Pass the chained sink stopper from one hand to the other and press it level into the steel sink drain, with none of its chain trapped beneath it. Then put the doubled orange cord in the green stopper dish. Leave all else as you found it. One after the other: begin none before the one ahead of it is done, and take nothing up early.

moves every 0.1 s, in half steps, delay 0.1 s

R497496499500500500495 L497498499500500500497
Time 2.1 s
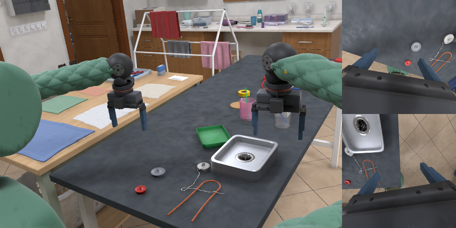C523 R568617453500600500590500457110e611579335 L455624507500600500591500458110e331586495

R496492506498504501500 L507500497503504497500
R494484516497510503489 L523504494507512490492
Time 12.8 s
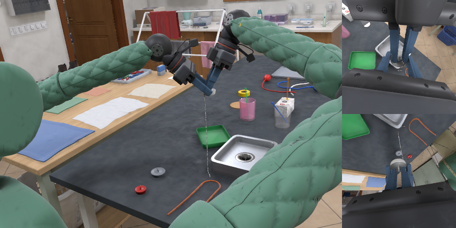C523 R525592502451587491513498401009e588567387 L527595502570571493491500400043e368591501

R497498497
hold
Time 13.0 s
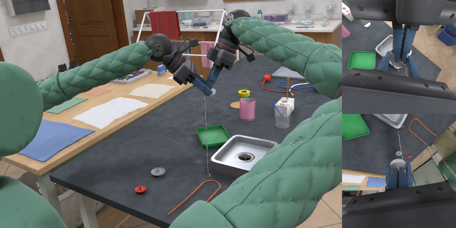C523 R525592502451587492513498401003e589567387 L527595502570571494491500400043e368591501

R497498499500498500500
hold
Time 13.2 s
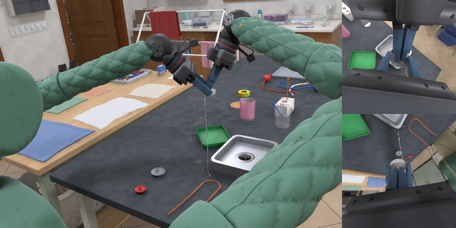C523 R525592502451587491513497401003e588567387 L527595502570571494492500400043e367591501

hold
hold
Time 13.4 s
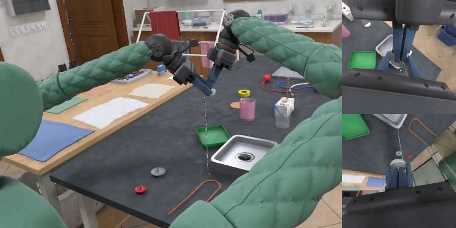C523 R525592502451587491513497401003e588567387 L527595502570571494492500400043e368591501

R497496497 L497496497499502498519
hold
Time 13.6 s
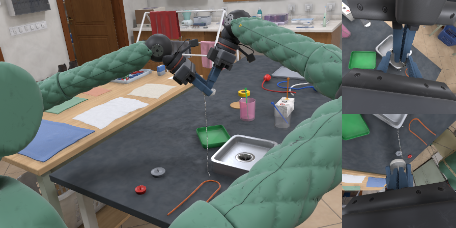C523 R525592502451587491513497401003e588567387 L527595502570571494491500400043e367591501

L497496497500502500500
hold
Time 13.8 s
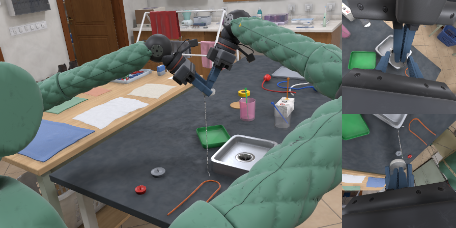C523 R525592502451587491513497401002e588567387 L527595502570571494491500400062e367591501

L499496498
hold
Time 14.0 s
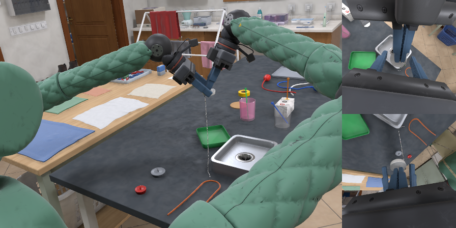C523 R525592502451587491513497401002e588567387 L527595502570571493491500400062e367591501

R510498498e494504511 L485498500500500500503
R535498495e500506504 L460498503
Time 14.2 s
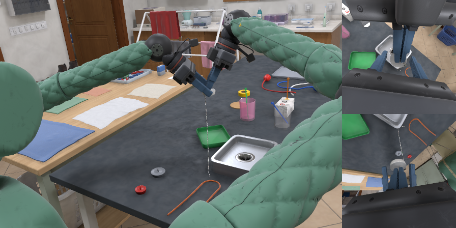C523 R527593501451587491514497401002e589567387 L525595502570571493491500400065e367592501

R548516493e506520499 L436500499500500500505
R546552494e511538499 L421508491500498500500
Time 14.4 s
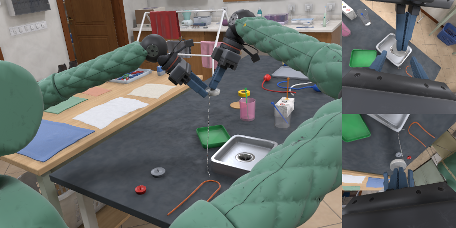C523 R532596501451587491514498401002e590568385 L517596502570571494491500400070e360592501

R537584498502500499500e512548501 L427514485499490507500
R521596501 L453516484498482514500
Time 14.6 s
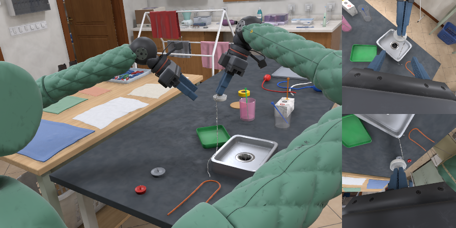C523 R535603501451587491514498401002e592572383 L511597501569572496494500400070e353592500

R514600502 L476520480496476520500
R513602500 L484522474498472523500
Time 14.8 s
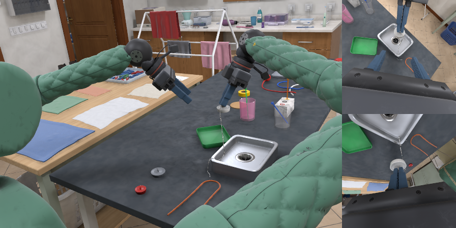C523 R537614501451587492514498401002e594578383 L509600499564577500503498400070e352590500

R511600499503500501500e504552509 L487524471498472523500
R511600499 L487522466497472521500
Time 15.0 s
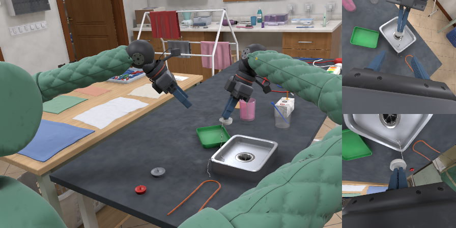C523 R539628502450587492514499401002e595583382 L507604495555583507517498401070e353585499

R512598501502500499500 L487526466497470521500
R513596500502500499500 L488528464498472523500
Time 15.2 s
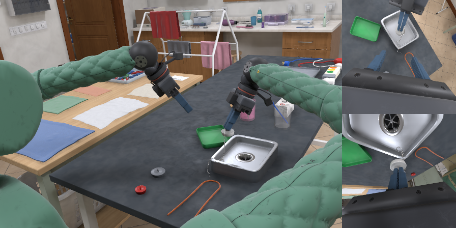C523 R540637502451587492514499401002e596588382 L506606492550586511525498403070e356582499

R518580501e496544515 L491526462495472522500
R524556500e495528509 L494526459494472520500
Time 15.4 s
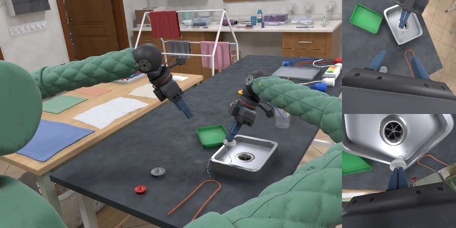C523 R543648502450587493514500401002e596592382 L505610488539591515538499408070e360579499

R531534501e496524511 L497524455491474519507e552482498
R538522500 L498526453490472520500
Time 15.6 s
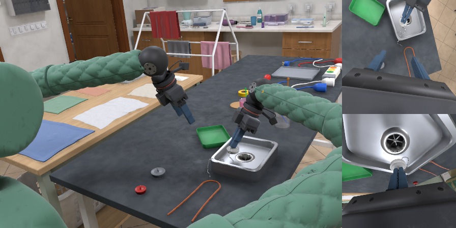C523 R545651502451587493514500401002e597594381 L505613484533593515545499411070e365577499

R539514499 L501522451489472518512
R537514498 L502528448486472517500
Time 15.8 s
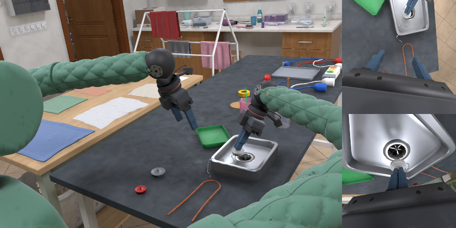C523 R550653502451587493514500401002e597595381 L506615479524596514554499416082e370574499

R524508500 L506524446485472516505
R509500500 L508526446485472516500
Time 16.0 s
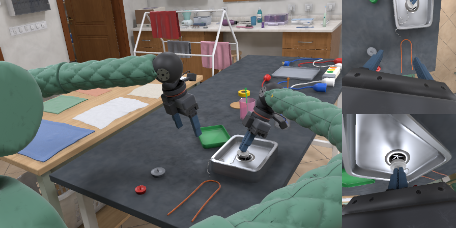C523 R554655502450587493514500401002e597596380 L507619472515598510565498424087e376574498

L508524446486474517505
L508524446486474517500e559506495
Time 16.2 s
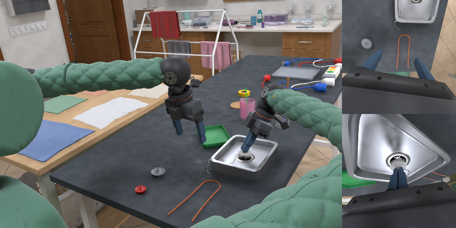C523 R554654503451587493514500401002e597596380 L508622466508600506573498431092e382574498

L508520450487476515503
R497496499 L506516462490480511500
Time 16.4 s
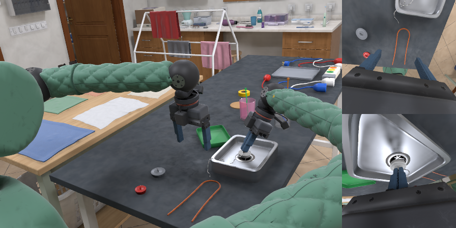C523 R554654502451587493514500401002e597596380 L509624462503600503577499437095e387574497

L502510475494488507500
L498502490497494503500
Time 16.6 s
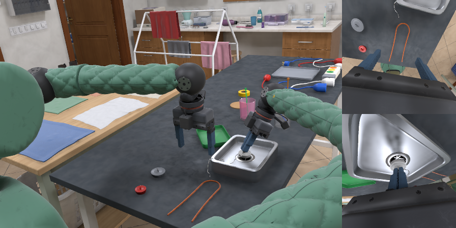C523 R554654503451587493514500401002e597596380 L510626459500600500581500441095e390574497

hold
hold
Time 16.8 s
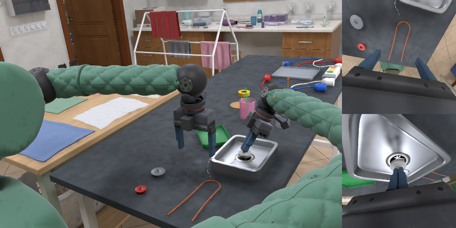C523 R554654503451587493514500401002e597596380 L510626459500600500581500442095e390574497

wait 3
R499496498
hold
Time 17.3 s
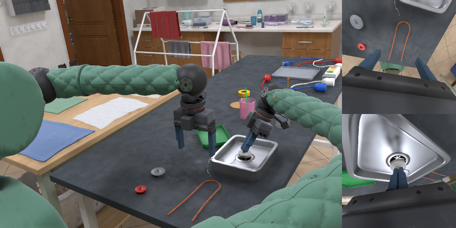C523 R554654502451587493514500401002e597596380 L510626459500600500581500442095e390574497

hold
hold
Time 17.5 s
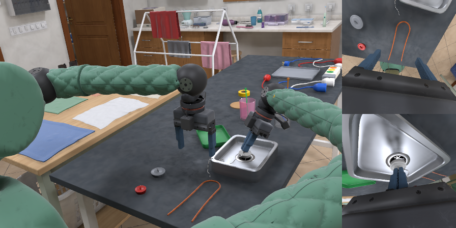C523 R554654502451587493514500401002e597596380 L510626459500600500581500442095e390574497

R498500496
R497506495
R497510495
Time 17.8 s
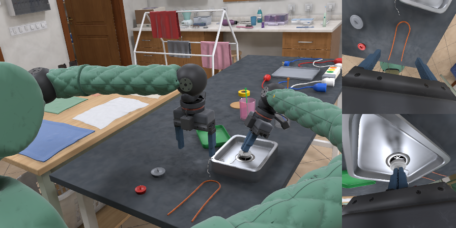C523 R554655502451587493514500401002e598597380 L510626459500600500581500442095e390574497

R498512496
R497512499
